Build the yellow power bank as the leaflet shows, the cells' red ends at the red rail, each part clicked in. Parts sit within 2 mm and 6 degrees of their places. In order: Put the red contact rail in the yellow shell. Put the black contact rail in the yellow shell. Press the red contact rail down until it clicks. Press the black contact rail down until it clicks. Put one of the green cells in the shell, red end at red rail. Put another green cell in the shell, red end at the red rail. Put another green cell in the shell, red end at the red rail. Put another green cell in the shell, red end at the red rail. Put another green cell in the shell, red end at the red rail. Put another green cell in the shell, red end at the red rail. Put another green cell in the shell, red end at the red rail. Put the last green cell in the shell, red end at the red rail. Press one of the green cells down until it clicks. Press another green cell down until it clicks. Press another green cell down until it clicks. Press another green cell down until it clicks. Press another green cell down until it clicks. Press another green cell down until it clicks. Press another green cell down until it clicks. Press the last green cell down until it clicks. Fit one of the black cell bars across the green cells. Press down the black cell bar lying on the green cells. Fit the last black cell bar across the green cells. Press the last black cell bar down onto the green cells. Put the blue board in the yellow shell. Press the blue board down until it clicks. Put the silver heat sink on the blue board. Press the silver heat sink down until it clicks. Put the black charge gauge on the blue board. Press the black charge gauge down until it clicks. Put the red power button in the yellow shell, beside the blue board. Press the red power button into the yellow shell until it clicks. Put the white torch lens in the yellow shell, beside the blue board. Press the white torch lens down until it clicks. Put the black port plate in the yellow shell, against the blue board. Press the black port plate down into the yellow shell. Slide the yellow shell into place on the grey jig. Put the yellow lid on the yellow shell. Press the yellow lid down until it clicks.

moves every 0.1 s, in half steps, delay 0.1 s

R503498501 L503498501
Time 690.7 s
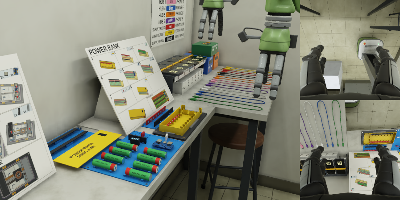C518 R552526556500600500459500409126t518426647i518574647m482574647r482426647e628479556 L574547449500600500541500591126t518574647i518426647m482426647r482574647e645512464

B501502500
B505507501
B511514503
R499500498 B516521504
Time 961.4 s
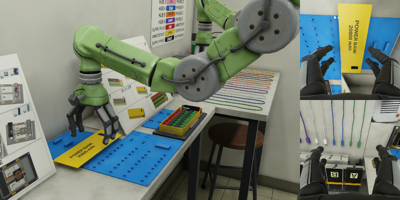C518 R551563586500600500470500405126t518426647i518574647m482574647r482425646e578513515 L458586452501600501408500539088t518552647i518448647m482448647r482552647e525533415

hold
hold
hold
hold
hold
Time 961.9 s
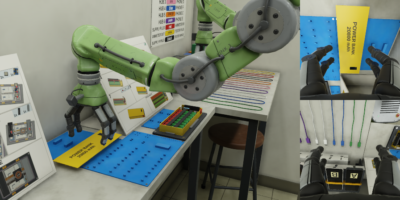C518 R551563586500600500470500405126t518426647i518574647m482574647r482425646e578513515 L457586452500600501408500539088t518552647i518448647m482448647r482552647e525533415

L500498500498502501500
hold
L502498499500500500500
hold
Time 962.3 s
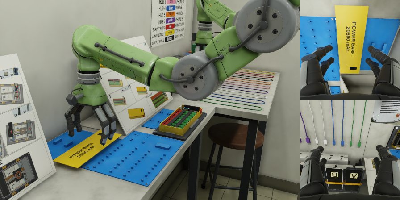C518 R551563586500600500470500405126t518426647i518574647m482574647r482425646e578513515 L457586452500600500408500540088t518552647i518448647m482448647r482552647e525533416

hold
hold
L501510497
L499522498
L499532498
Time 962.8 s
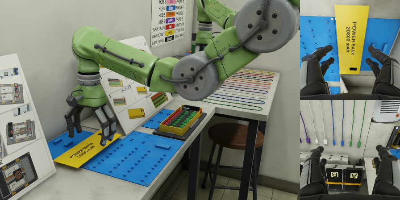C518 R551563586500600500470500405126t518426647i518574647m482574647r482425646e578513515 L457588452500600500408500540088t518552647i518448647m482448647r482552647e525533416

L499536498500500500500
L502530496
L501516497
L502506499
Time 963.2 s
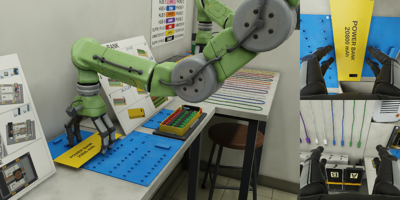C518 R551563586500600500470500405126t518426647i518574647m482574647r482425646e578513515 L456594452500600500408500539088t518552647i518448647m482448647r482552647e524534416

hold
hold
Lt500495500i500502500m500502500r500497500
Lt500493500i500504500m500504500r500495500
Li500504500r500495500
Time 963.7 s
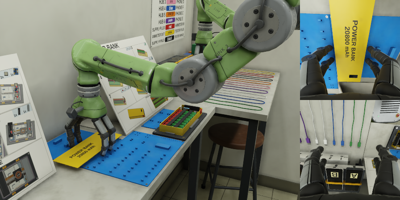C518 R551563586500600500470500405126t518426647i518574647m482574647r482425646e578513515 L456595452500600500408500539086t518551647i518448647m482449647r482551647e525534416

Lt500498500i500505500m500504500r500495500
Li500505500m500504500r500495500
Lt500504500i500499500m500504500r500495500
Lt500501500i500503500m500503500r500496500
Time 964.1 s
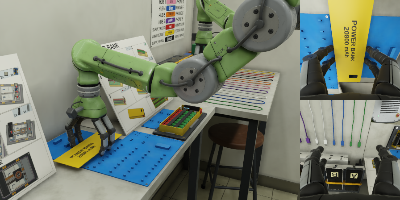C518 R551563586500600500470500405126t518426647i518574647m482574647r482425646e578513515 L456595452500600500408500539078t518547647i518453647m482453647r482546647e525534416

Lt500497500i500507500m500507500r500492500
hold
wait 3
L501494497
L502488496
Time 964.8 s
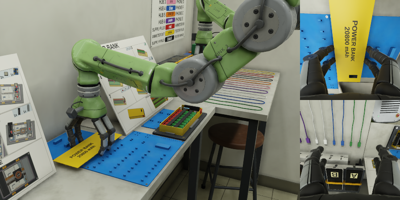C518 R551563586500600500470500405126t518426647i518574647m482574647r482425646e578513515 L456595452500600500408500539077t518547647i518454647m482454647r482546647e525534416

L507474495
L516462491
L538460481
L563464471
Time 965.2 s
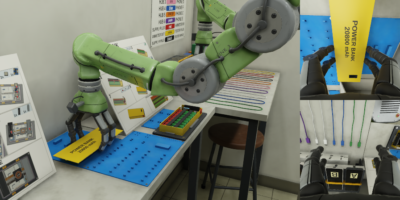C518 R551563586500600500470500405126t518426647i518574647m482574647r482425646e578513515 L458590451500600500408500539077t518547647i518454647m482454647r482546647e526534415

L589476463
L606486463
L612494479
L612498503
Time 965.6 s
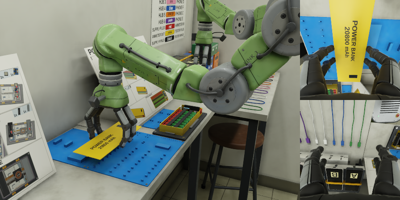C518 R551563586500600500470500405126t518426647i518574647m482574647r482425646e578513515 L475584445499600500408499539077t518547647i518454647m482454647r482546647e541538407

L600502536
L586504565
L568504589
L559504603
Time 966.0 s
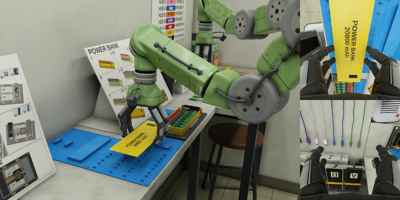C518 R551563586500600500470500405126t518426647i518574647m482574647r482425646e578513515 L496584451499600500408499539077t518547647i518454647m482454647r482546647e553539402

L550504609
L547504611
L546502612
L547502611
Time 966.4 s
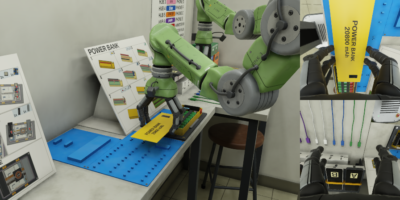C518 R551563586500600500470500405126t518426647i518574647m482574647r482425646e578513515 L506585474499600499408500539077t518547647i518454647m482454647r482546647e549539412

L546502609
L544502606
L539500595
L533500579
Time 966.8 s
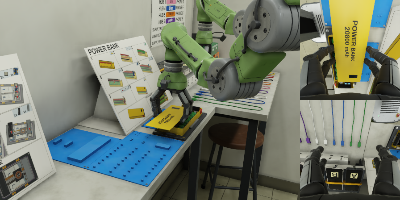C518 R551563586500600500470500405126t518426647i518574647m482574647r482425646e578513515 L516586497500600499408500539077t518547647i518454647m482454647r482546647e545536428

L521500551
L512498528
L507498510
hold
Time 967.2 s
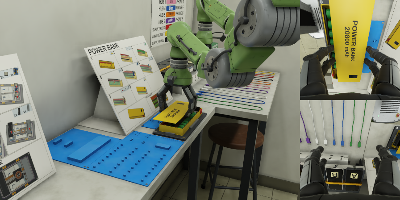C518 R551563587500600500470500405126t518426647i518574647m482574647r482425646e578513515 L520587509500600499408500539077t518547647i518454647m482454647r482546647e545533437

hold
hold
hold
hold
hold
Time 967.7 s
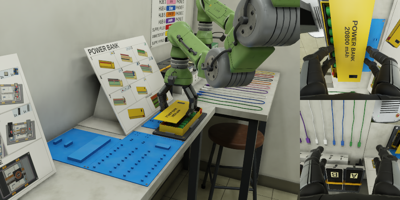C518 R551563586500600500470500405126t518426647i518574647m482574647r482425646e578513515 L520587510500600500408500539077t518547647i518454647m482454647r482546647e545533437

L507500495
L514500493
L522502490
L525504487
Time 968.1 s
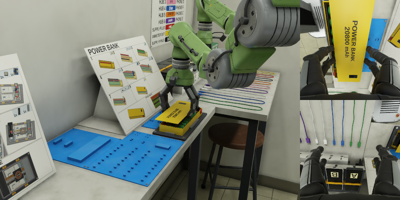C518 R551563586500600500470500405126t518426647i518574647m482574647r482425646e578513515 L522587509500600500408500539077t518547647i518454647m482454647r482546647e545533436

L522508490
L511506495
L505506497
L501506497
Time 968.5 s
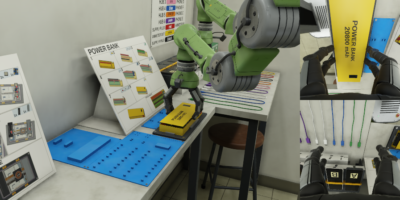C518 R551563586500600500470500405126t518426647i518574647m482574647r482425646e578513515 L526588508500600500408500539077t518547647i518454647m482454647r482546647e547535434

L501504497
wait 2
Lt500499500i500503500m500503500r500496500
Lt500499500i500500501m500500501r500499500
Lt500501500i500499500m500499500r500501500
